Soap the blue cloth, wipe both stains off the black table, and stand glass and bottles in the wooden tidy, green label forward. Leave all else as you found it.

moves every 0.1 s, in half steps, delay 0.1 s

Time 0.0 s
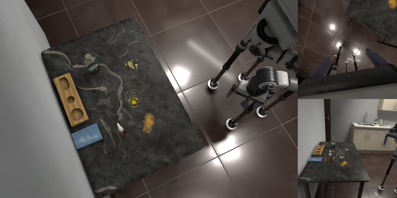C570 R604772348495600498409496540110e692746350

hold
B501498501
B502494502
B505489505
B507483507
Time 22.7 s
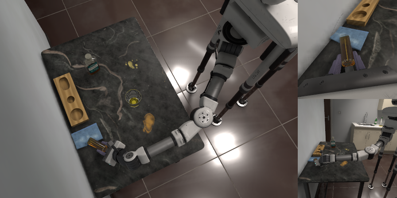C570 R446835308429560536545500589035e564789334

hold
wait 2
R503490499
R505478498497500497500
R512466497494502489500
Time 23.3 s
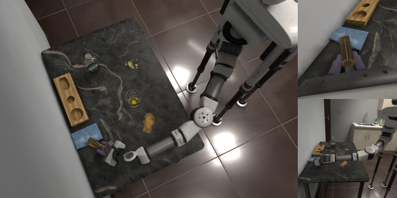C570 R446834308429560536545500589034e565788333

R519464497490504478500
R523468497486506472500
R528476497483506469500
R528480495482506466500
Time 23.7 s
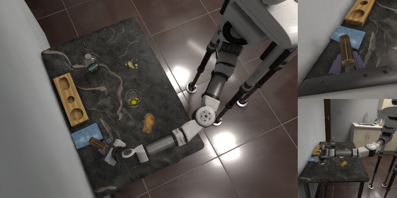C570 R450827307443576531548500588034e564777332

R526480496480506465500
R525480498480506465500
R524482499480506465500
R522482499479506467500
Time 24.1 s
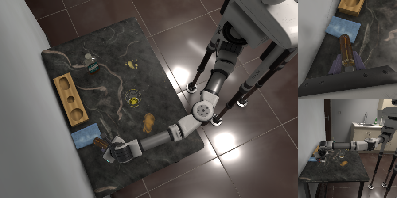C570 R456823307464591521552500586034e558766334

R520484500479506467500
R520484500479506467500
R518486503479506467500
R517486505478508469500
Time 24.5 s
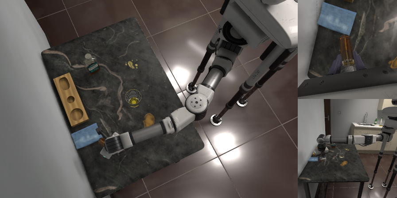C570 R459820307484598510555500584034e550759339

R517488505477508468500
R516490504477506468500
R515490506477506468500
R514492508478506469500
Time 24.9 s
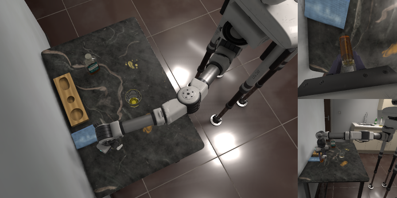C570 R463818308510599492559500581034e542756345

R514494508477506468500
R513496510477506468500
R513496510476506470500
R513498510476506470500
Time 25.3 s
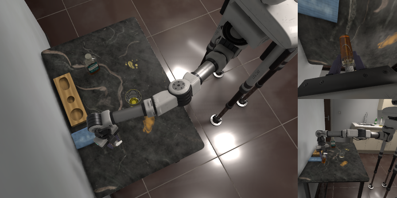C570 R466817310530592476563500578034e534756353

R513498510476506470500
R511502511477506473500
R509504510479504478500
R508508508487504486500
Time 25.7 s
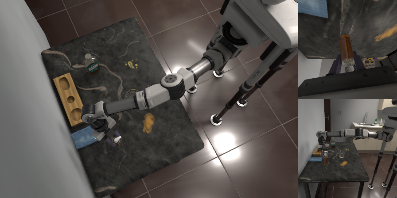C570 R468817312544581461565500576034e528758359

R504510506491502490500
hold
hold
hold
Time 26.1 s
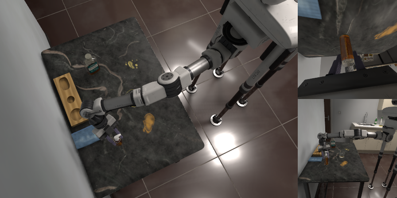C570 R469819313549576457566500575034e526760361

R500500500
R500504500
R500508500
R500510500
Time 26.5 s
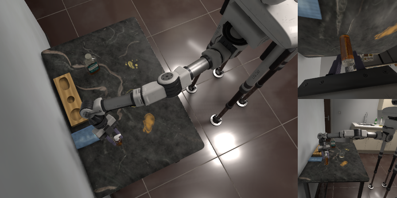C570 R469820313549576457566500575034e526760361

R500508500
R500508500
R500506500
R500508500
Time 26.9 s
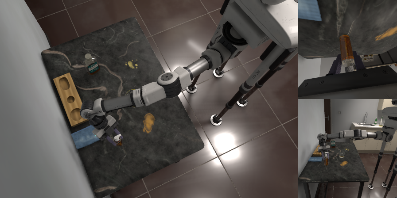C570 R469821313549576457566500575034e526761361

R500506500
R500506500
R500500500
hold
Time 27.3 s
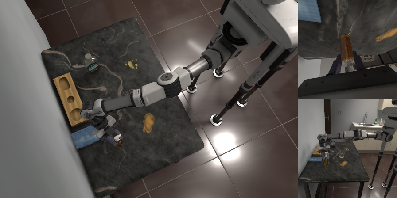C570 R469822313549576457566500575034e526762361

hold
hold
hold
hold
R500500500500500500530
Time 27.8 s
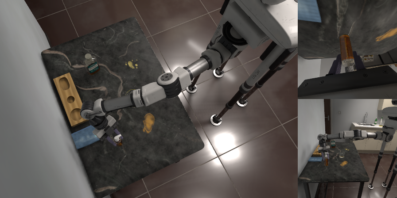C570 R469822313549576457566500575034e526761361

hold
hold
hold
hold
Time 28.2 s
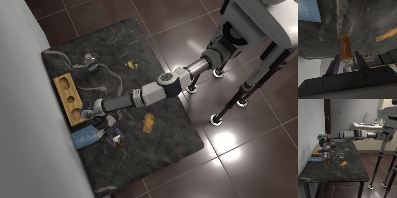C570 R469822313549576457566500575064e526761361

hold
hold
hold
R498498504
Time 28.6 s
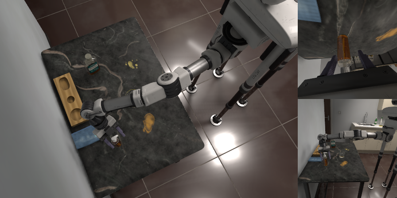C570 R469822313549576457566500575064e526761361

R495490507
R486478513
R476464520
R472456525504498502500
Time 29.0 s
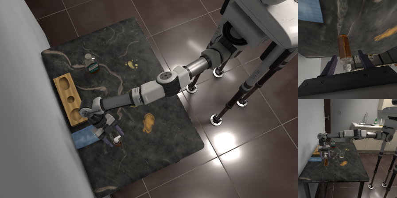C570 R466818315549576457566500575064e524761364

R478460521509492510500
R487470514514486519500
R493472510518482523500
R491472511519480526480
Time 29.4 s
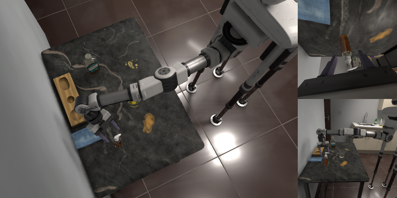C570 R463811319543584468560500580064e524757365

R491470511519480528500
R492470509519480528500
R492468508518480529500
R492470508516482529500
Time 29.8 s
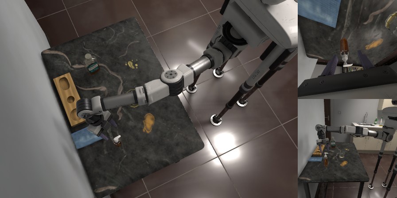C570 R461805321528595485548500588047e530751358

R493468506513482530500
R495468507513480530500
R498468504513480531500
R502472501513480531500
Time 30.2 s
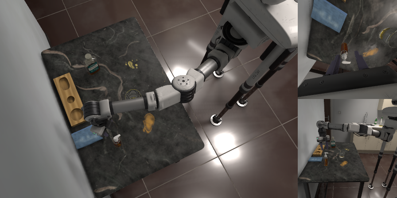C570 R460797322506600497534501594044e542745348

R504476500513480531500
R509482499511480531500
R512484497508480532500
R514486497507480534500
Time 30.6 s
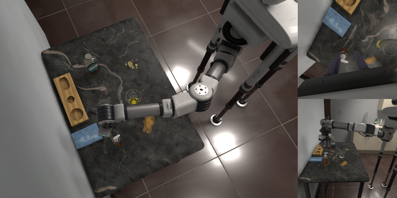C570 R461794322486599503522500598044e558741338

R517490496506482533500
R519492495506482533500
R520494493506480533500
R520494493504480532500
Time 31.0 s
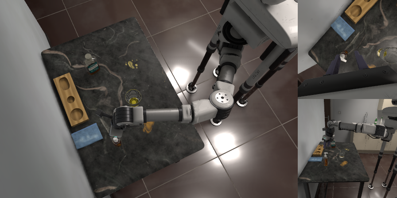C570 R465792321463593503508500600044e576741331

R522494494501480533500
R523494492501482533500
R526496489499482532500
R524496489497480533500
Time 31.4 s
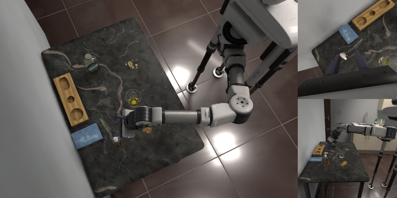C570 R471790319441580495492500600044e594741328

R526496489497480533500
R525496491497482532500e565488506
R525498491497484527500e555488508
R520498493495486522500
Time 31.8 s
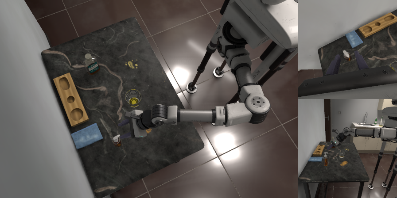C570 R475790318427567486481500598044e608739329

R515498495497490516500
R508500497498494510500
hold
R501500498499500502500
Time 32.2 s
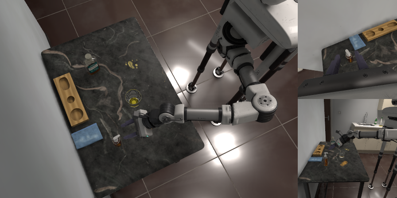C570 R477789317423561481476500597044e612740330

hold
hold
hold
R497504501500496500500
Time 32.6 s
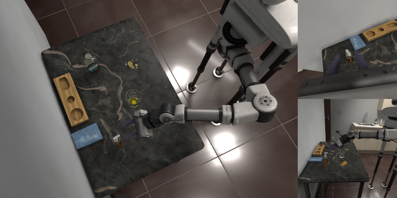C570 R477789317423560481476500597044e612740330

R494506499500492500500
R486514498500484500500
R480520496500476500500
R473528493500470500500
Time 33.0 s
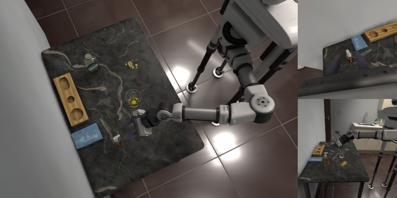C570 R475792317425560473466500594044e608742328

R469532491500466500500
R466540488500468500500e432530491
R464542487498472499500
R473536486498482499500
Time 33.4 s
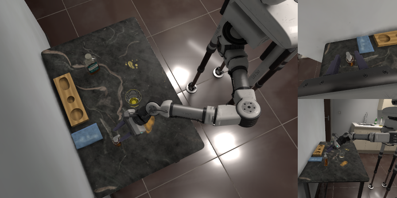C570 R468800314433561458447500585044e596748326

R482526490
R492512492500498500500
hold
hold
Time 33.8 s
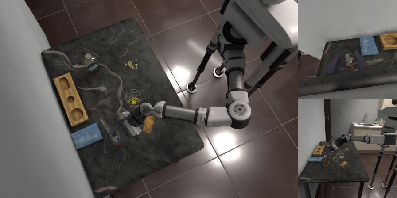C570 R465803313434561455444500583044e592751326

R502500501500500500460
R500500500500500500460
R500500500500500500460
hold
R500500500500500500460
